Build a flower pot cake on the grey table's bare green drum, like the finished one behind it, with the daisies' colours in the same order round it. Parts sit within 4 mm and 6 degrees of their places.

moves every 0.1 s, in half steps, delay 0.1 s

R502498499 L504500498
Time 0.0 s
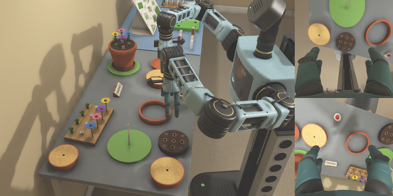C538 R521695565500600500509500400112t519434631i519566631m481566631r481434631e571652622 L523692485500600500491500600112t519566631i519434631m481434631r481566631e551648415

R501500497
R493502495501496506500
R477508489500488513500
R457514481499478525500 L501498497
R437520470499466536500
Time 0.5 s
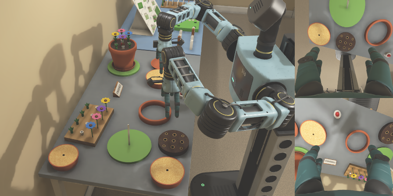C538 R519696564496600500512501401112t519434631i519566631m481566631r481434631e570652622 L523693485500600500491500600112t519566631i519434631m481434631r481566631e551648415

R417522458503452547500
R402520443505436560500
R391512426508422572500e472520487
R389500403513406582500
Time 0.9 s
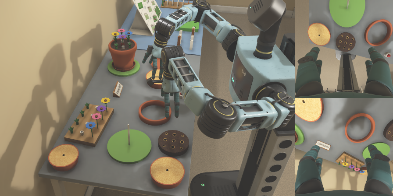C538 R504699557470595497538509408112t519434631i519566631m481566631r481434631e567652620 L522692485500600500491500600112t519566631i519434631m481434631r481566631e551648415

R397486379518390593500
R415470352522378605500e471532485
R438454343520376615500e477542489
R459440364511388615500e494542501
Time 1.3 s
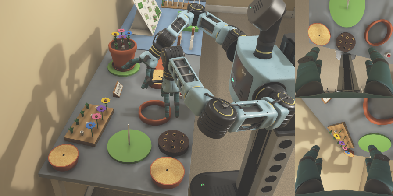C538 R485697537434571475571547447112t519434631i519566631m481566631r481434631e561656617 L522693485500600500491500600112t519566631i519434631m481434631r481566631e551648415

R473434416497408604500e519534517
R485436469486424587500e538528528
R502448513481432571500e556524537
R525466539484434559500e558522538 L503498501
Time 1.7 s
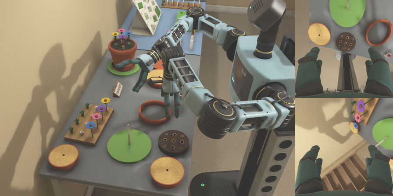C538 R479686523428530438552583480112t519434631i519566631m481566631r481434631e562661619 L522693485500600500491500600112t519566631i519434631m481434631r481566631e551648415

R553488550491430551500
R584498546501422544500
R613492528512412539500e538508519
R637478503526400536500e515498508
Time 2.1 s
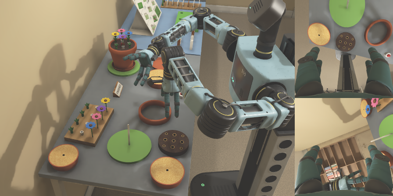C538 R488682529453509412531595493112t519434631i519566631m481566631r481434631e572664625 L523692485500600500491500600112t519566631i519434631m481434631r481566631e551648415

R644474490547394533500e489490496
R633482500568400527500e472484489
R605500525586418523500e465478483
R569512556596440520500e462480481
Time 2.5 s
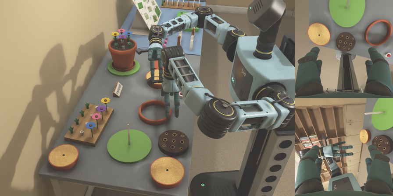C538 R512679529503530405507595530112t519434631i519566631m481566631r481434631e574663625 L522692485500600500491500600112t519566631i519434631m481434631r481566631e551648415

R534512579598464519500e467482483
R506506590595484518500e470484483
R489496592586500516500e472482483
R481486585572510516500e478486486
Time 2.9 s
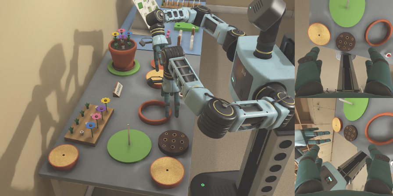C538 R518682542515575435488566574112t519434631i519566631m481566631r481434631e569660623 L523692485500600500491500600112t519566631i519434631m481434631r481566631e551648415

R480480574558514514500
R483480557544514512500
R491484537529512508500
R496490520
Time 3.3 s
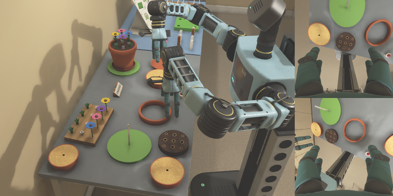C538 R515680554505592461490539592112t519434631i519566631m481566631r481434631e567658621 L523692485500600500491500600112t519566631i519434631m481434631r481566631e551648415

R501494506508504503500
hold
hold
hold
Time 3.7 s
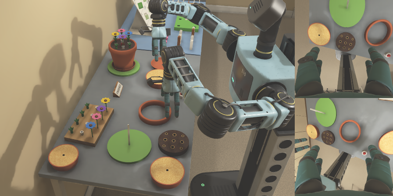C538 R514679556503594466492534594112t519434631i519566631m481566631r481434631e566657621 L523692485500600500491500600112t519566631i519434631m481434631r481566631e551648415

hold
hold
R505498497
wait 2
R503498496
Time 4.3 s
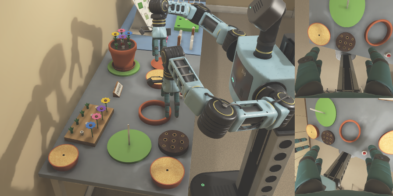C538 R514679556503594466492534594112t519434631i519566631m481566631r481434631e566657621 L523692485500600500491500600112t519566631i519434631m481434631r481566631e551648415

hold
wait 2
B500498500
B500492499
B500483497
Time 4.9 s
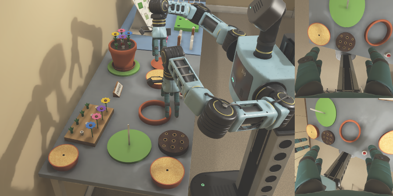C538 R514679556503594466492534594112t519434631i519566631m481566631r481434631e566657621 L522692485500600500492500600112t519566631i519434631m481434631r481566631e551648415

B500474496
B499465495
B499458494
B499451493
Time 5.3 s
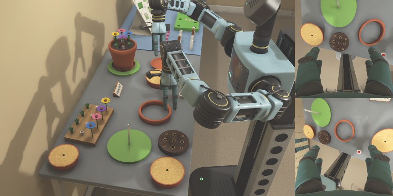C538 R514679569502594466494534594112t519434631i519566631m481566631r481434631e567657632 L521693499500600500493500600112t519566631i519434631m481434631r481566631e550648427

B499446492
B499443491
B499441491
B499439491
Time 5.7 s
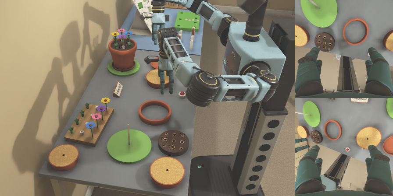C538 R514679596501594466496534594112t519434631i519566631m481566631r481434631e568657656 L520692526500600500495500600112t519566631i519434631m481434631r481566631e546648451

B499440491
B499443491
B499446492
B499451493
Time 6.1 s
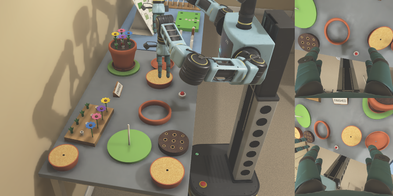C538 R515679626500594466499534594112t519434631i519566631m481566631r481434631e571657684 L519692555500600500498500600112t519566631i519434631m481434631r481566631e543648479

B500457494
B500465495
B500473496
B499482497
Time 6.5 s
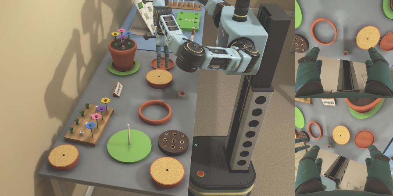C538 R516679645500594466500534594112t519434631i519566631m481566631r481434631e573657704 L518692574500600499500501600112t519566631i519434631m481434631r481566631e542648500

B500491498
hold
hold
hold
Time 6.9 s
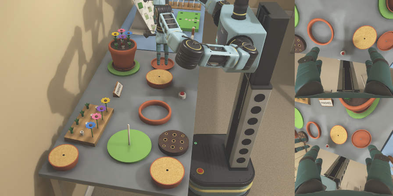C538 R517679648500594466501534594112t519434631i519566631m481566631r481434631e574657709 L519692578500600500500500600112t519566631i519434631m481434631r481566631e541648505

hold
hold
hold
hold
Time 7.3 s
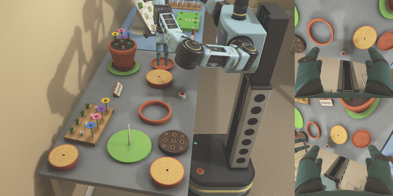C538 R517679649500594466501534594112t519434631i519566631m481566631r481434631e574657709 L518692578500600500500500600112t519566631i519434631m481434631r481566631e541648505

hold
R501510502500498500500t500508500i500492500m500492500r500508500 L505504511502498499500t500492500i500508500m500508500r500492500
R502520508500496500500t500512500i500488500m500488500r500512500 L511510528503496501500t500488500i500512500m500512500r500488500
R501534515500494500500t500511500i500489500m500489500r500511500 L515520544504494500500t500488500i500512500m500512500r500488500
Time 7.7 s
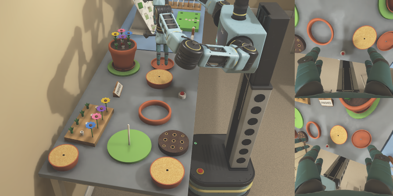C538 R516680649500594466500534594108t519438631i519562632m481562632r481438632e574657709 L519693579501600500500500600108t519562631i519438631m481438631r481563631e541648506

R502540517500492500500t500511500i500489500m500489500r500511500 L517526554505490502500t500489500i500511500m500511500r500489500
R500548518500488500500t500511500i500489500m500489500r500511500 L519532558507488501500t500489500i500511500m500511500r500489500
R500550518500486500500t500511500i500489500m500489500r500511500 L520534559509486500500t500489500i500511500m500511500r500489500
R500554518500484500500t500511500i500489500m500489500r500511500 L522534558509486500500t500489500i500511500m500511500r500489500
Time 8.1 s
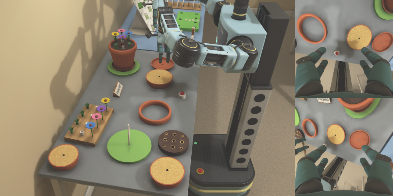C538 R516687652502594465495535594080t519453631i519549632m481549632r481451632e576659710 L521697588500600503494497600079t519547631i519451631m481451631r481549631e539649511

R500554518501484502500t500511500i500489500m500489500r500511500 L521536561510484502500t500489500i500511500m500511500r500489500
R500554518501484502500t500511500i500489500m500489500r500511500 L521536561512484501500t500489500i500511500m500511500r500489500
R500554518501482502500t500512500i500489500m500489500r500511500 L521536561512482503500t500488500i500511500m500511500r500489500
R500556518500482500500t500512500i500489500m500489500r500511500 L522536560512482503500t500488500i500512500m500512500r500488500
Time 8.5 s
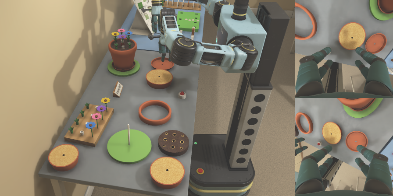C538 R516696655505594466486534593054t519466631i519536632m481536632r481464632e578662711 L524703598499600508485492599054t519534631i519464632m481464632r481536631e537652517

R500556518500480500500t500512500i500488500m500488500r500512500 L522536560512480503500t500488500i500512500m500512500r500488500
R500556518502480499500t500506499i500488499m500488499r500512499 L522536560512480503500t500494500i500512500m500512500r500488500
R500554518503480501500t500504499i500494499m500494499r500506499 L522536560512480503500t500496499i500506499m500506499r500494499
R502554517500480500500t500502499 L522536560512480503500t500497499i500504499m500504499r500496499
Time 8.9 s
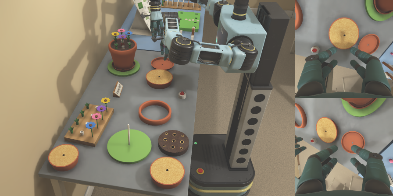C538 R515706659509594467476534591029t519478631i519524631m481524631r481476631e578664712 L528710609496599514474485596028t519522631i519477632m481477632r481523632e535654524

R500554518500480500500t500506499i500493498m500493498r500507498 L522536560513480505500t500492498i500509497m500509497r500491497
R500554518500480500500t500501500i500498500m500498500r500502500 L522538558512480506500t500498500i500505499m500505499r500495499
R500554518501480502500t500504499i500491498m500491498r500509498 L522538558512480506500t500495499i500509498m500509498r500491498
R502554517501480502500t500498501i500501501m500501501r500499501 L520538559512480506500t500504501i500497501m500497501r500503501
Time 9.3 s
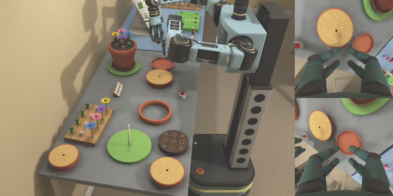C538 R515715662513594468466535587022t519482630i519519630m481519630r481481630e578666711 L531716619492598520464479591017t519517630i519483630m481483630r481517630e535657531

R502556517501480502500 L520540559512482506500
R500554518500482500500 L519542558512482506500
R500556518500482500500 L518546556509484505500i500497501m500497501
R500554518500484500500e491508495 L514548553509484505500
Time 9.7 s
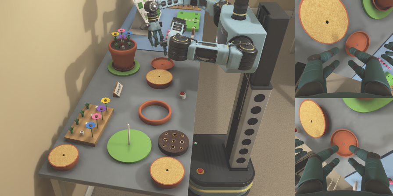C538 R515724665516594469456535583023t519480631i519520631m481520631r481480631e577668711 L534723629487596524455473585023t519520631i519481631m481481631r481519631e535660539

R502554517501484502500e491508495 L510552548509486505500
R501548515501488502500e491508495 L507554543509488505500
R502544514503490501500e491510495 L504554536507488505500
R502538513503492501500e491508495 L501548526
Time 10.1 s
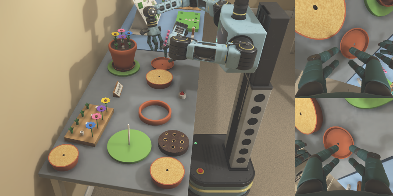C538 R515733668519594471449535579024t519480631i519520631m481520631r481480631e576670710 L535732638483595527449468580024t519520631i519480631m481480631r481520631e537664547

R503532510 L498542519504494503500
R501520506500496500500 L498528510
L500514504
hold
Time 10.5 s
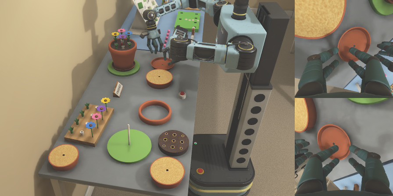C538 R515738670520594472446534577024t519480631i519520631m481520631r481480631e575671710 L535738641481594528447466578024t519520631i519480631m481480631r481520631e538668551

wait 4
L503498496
hold
hold
L503498496
hold
hold
hold
R504520498 L502520499501498502500
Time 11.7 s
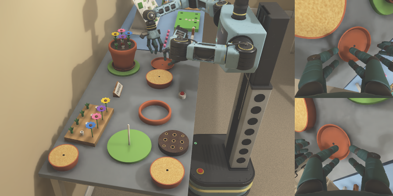C538 R515739670520594472446534577024t519480631i519520631m481520631r481480631e575671710 L535739641481594528447466577024t519520631i519480631m481480631r481520631e538669551

R504540498501500502500 L501540502
R505556497 L499554503
R505556496 L497554504
R505548493 L499548503
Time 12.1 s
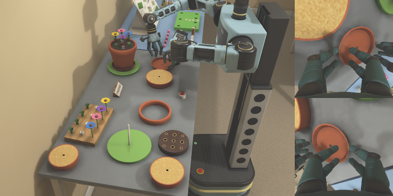C538 R515745670520594472446534577024t519480631i519520631m481520631r481480631e574672709 L534745642480594528446466577024t519520631i519480631m481480631r481520631e539671553

R505536493 L497536504
R509522491 L498522505
R510510489 L495510507
R509502487 L495504509
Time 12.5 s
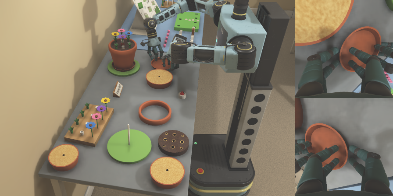C538 R516751669519594472446534577024t519480631i519520631m481520631r481480631e573675709 L534751643480594528446465577024t519520631i519480631m481480631r481520631e540675554

R509498487 L495498509
R508490489 L496490506
R506480495 L499478503
R503462496 L500460500
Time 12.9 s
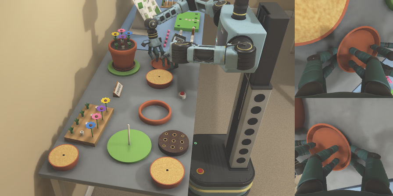C538 R517751667519594472446534577025t519480631i519521631m481521631r481480631e574675709 L533751644480594528446466577025t519520631i519479631m481479631r481520631e540675556

R503442496 L501442497
R501416488i500497500m500498500 L499416489i500502499m500503499
R498396477i500497499m500497499 L498396477
R492394446e498486501 L490394447i500503499e479438443
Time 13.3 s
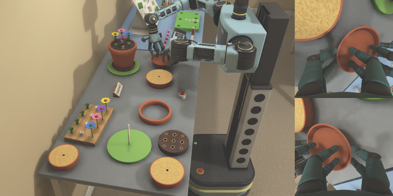C538 R517741667519594472446534577026t519480631i519522632m481522632r481480631e575672710 L533741644480594528446465577025t519520631i519479631m481478631r481520631e539671554

R485406414i500496499e457480481 L483406415m500503499
R477436384m500497499 L478436386
R473464366 L473464366i500503500m500504499
R472488358 L472486358
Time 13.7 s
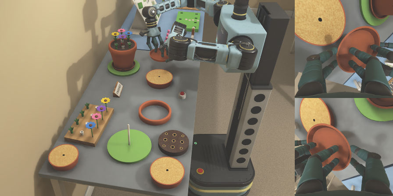C538 R513727653519594473446533577025t519480631i519521631m481521631r481480631e570669708 L530727630480594529446465577025t519520631i519479631m481479631r481520631e535662542

R473500356i500496499m500497500 L471498356m500504500
R473504353 L472502354
R473506353m500496500 L472506354
R473510357e425506409 L474510359i500503499e539498370
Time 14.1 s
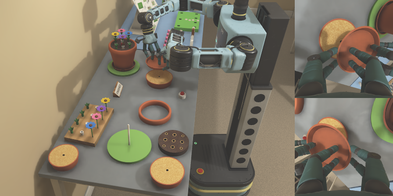C538 R508726630520594473446533577025t519480631i519521631m481521631r481480631e556670697 L524726607480594529446465577024t519520631i519479631m481479631r481520631e535660519

R477514369i500496499 L477512374m500504499e544500388
R484510408 L486510411e533500426
R494506450i500496499m500496499 L493506452i500503499
hold
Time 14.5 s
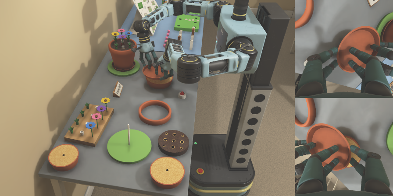C538 R504728611520594473446533577024t519480631i519521631m481521632r481480631e545671684 L520728588480594529446465577024t519520631i519479631m481479632r481520631e542660499

Rm500496498 L501500497i500504499m500505498
hold
hold
hold
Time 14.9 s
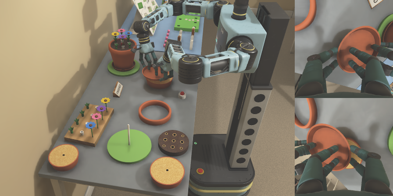C538 R504728610519594473446534577024t519480631i519520631m481520631r481480631e544671682 L520728587480594528446465577024t519520631i519480631m481480631r481520631e543660497

Ri500495499 Lm500504499
B500501500
B501502500
B501504500
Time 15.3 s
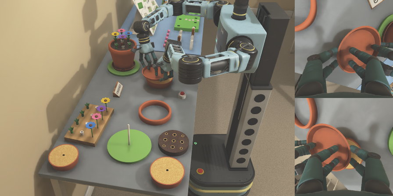C538 R504728610519594473446534577024t519480631i519520631m481520631r481480631e544671682 L520728586480594528446465577024t519520631i519480631m481480631r481520631e543660497

B502505500
B502507500
Rm500496500 B503508500
B503509500
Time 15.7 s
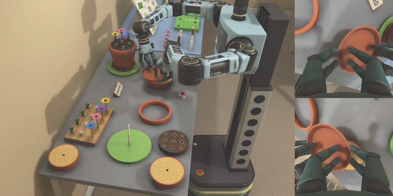C538 R503728607519594472446534577024t519480631i519520631m481520631r481480631e543671680 L519728584480594528446465577024t519520631i519480631m481480631r481520631e542660495

Lm500503500 B503509500
B503509500
Rm500497499 Li500503500 B503509500
Ri500496499 Lm500504499 B503510500
